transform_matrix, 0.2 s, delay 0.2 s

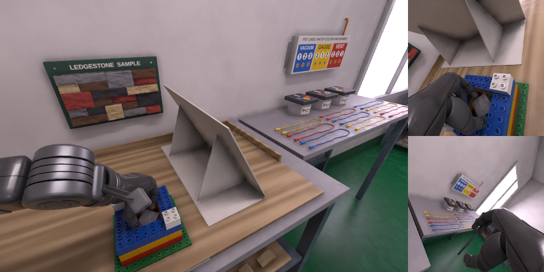R 452 -371 361, 49 -18 -85, 80 -30 52, 50, tips 15 15 124, 24 80 126, 6 80 125, -10 40 66, -21 39 60. L 443 151 69, 0 0 -100, -95 30 0, 26, tips 15 -18 125, 15 -74 125, 6 -45 63, -10 -43 56, -22 -41 51. Base. Camera 176 3 425, 87 4 -48, 4 -100 -1
right matrix: 0.349 0.801 0.487 0.452 0.937 -0.300 -0.178 -0.371 0.003 0.519 -0.855 0.361; gripper: 0.050; thumb: 0.015 0.015 0.124; index: 0.024 0.080 0.126; middle: 0.006 0.080 0.125; ring: -0.010 0.040 0.066; little: -0.021 0.039 0.060
left matrix: -0.301 -0.954 -0.003 0.443 -0.954 0.301 -0.002 0.151 0.003 0.002 -1.000 0.069; gripper: 0.026; thumb: 0.015 -0.018 0.125; index: 0.015 -0.074 0.125; middle: 0.006 -0.045 0.063; ring: -0.010 -0.043 0.056; little: -0.022 -0.041 0.051
base: 0.000 0.000 0.000

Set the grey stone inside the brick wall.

right matrix: 0.349 0.801 0.487 0.452 0.937 -0.300 -0.178 -0.371 0.003 0.518 -0.855 0.361; middle: 0.006 0.081 0.126; ring: -0.010 0.041 0.066
left matrix: -0.303 -0.953 -0.002 0.443 -0.953 0.303 -0.002 0.152 0.002 0.002 -1.000 0.099; gripper: 0.033; thumb: 0.014 -0.014 0.125; index: 0.015 -0.078 0.125; middle: 0.006 -0.044 0.065; ring: -0.010 -0.042 0.057; little: -0.022 -0.040 0.052
